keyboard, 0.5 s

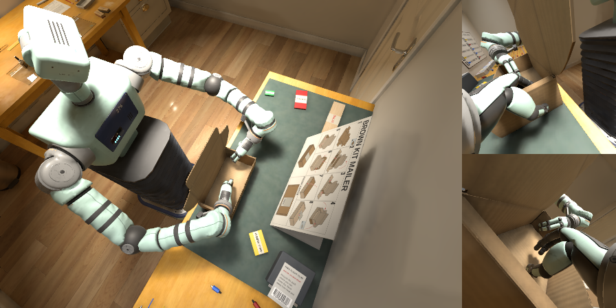R -74 860 237, 8 94 32, 22 -33 92, 30, tips 12 18 104, 18 61 105, 4 60 105. L -48 853 391, -46 89 7, 40 14 91, 10, tips 13 -30 102, 17 -53 104, 3 -54 105. Base. Camera 1734, -7 91 42, 100 7 0

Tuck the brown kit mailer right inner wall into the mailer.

R> z9 thumb 1 0 0 L> s1 l1 x10 thumb 1 -8 -4 index 0 6 -3 middle 1 3 -1
